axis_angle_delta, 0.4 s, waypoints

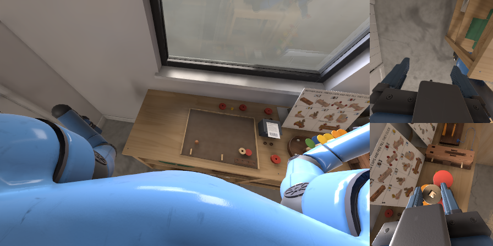R 441 -775 1177, 26 -61 -75, -92 -39 0, 42. L 341 658 918, 0 0 -100, 0 -100 0, 94. Base. Camera 94 9 1650, 47 7 -88, 15 -99 0

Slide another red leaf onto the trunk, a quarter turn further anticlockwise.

right position: 0.1 0.2 -1.4; rotation: -1.00 -0.01 -0.05 0.1; gripper: 3.2
left position: 0.0 0.0 0.0
base: 0.0 0.0 0.0
